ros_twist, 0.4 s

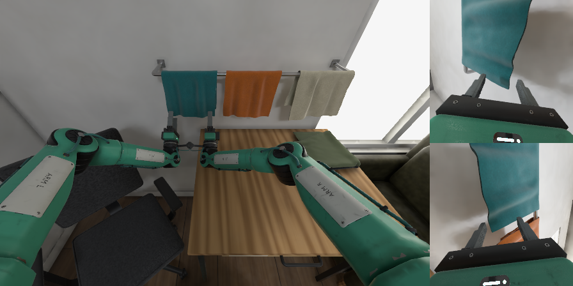R 826 23 1010, 81 0 59, -59 -1 81, 69. L 827 201 1009, 82 -1 57, 57 -1 -82, 70. Base. Head 0 41. Camera 141 1 1451, 75 0 -66, 0 -100 0

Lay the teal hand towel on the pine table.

right_twist: {linear: {x: 0.059, y: -0.004, z: -0.001}, angular: {x: 0.00, y: 0.00, z: 0.00}}
right_gripper: {position: 0.069}
left_twist: {linear: {x: 0.059, y: 0.005, z: 0.005}, angular: {x: 0.02, y: 0.00, z: 0.00}}
left_gripper: {position: 0.070}
cmd_vel: {linear: {x: 0.000, y: 0.000}, angular: {z: 0.000}}
head: {pan: 0.00, tilt: 0.00}
